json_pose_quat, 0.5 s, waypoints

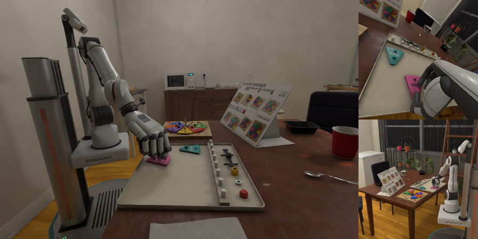R 285 -435 19, 0 1 -100, 66 -75 0, 11, tips 25 43 155, 25 90 157, 9 61 105, -14 57 94, -30 55 85. Base. Camera 214 -1045 336, 27 93 -26, 96 -29 -4
{"arm": {"position": [0.285, -0.435, 0.019], "rotation": [0.003, -0.935, -0.355, -0.003], "gripper": 0.011, "thumb": [0.025, 0.043, 0.155], "index": [0.025, 0.090, 0.157], "middle": [0.009, 0.061, 0.105], "ring": [-0.014, 0.057, 0.094], "little": [-0.030, 0.055, 0.085]}, "base": [0.000, 0.000, 0.000]}

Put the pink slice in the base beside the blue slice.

{"arm": {"position": [0.285, -0.435, 0.010], "rotation": [0.002, -0.935, -0.355, -0.002], "gripper": 0.008, "thumb": [0.025, 0.047, 0.155], "index": [0.025, 0.086, 0.157], "middle": [0.009, 0.062, 0.105], "little": [-0.031, 0.056, 0.084]}}
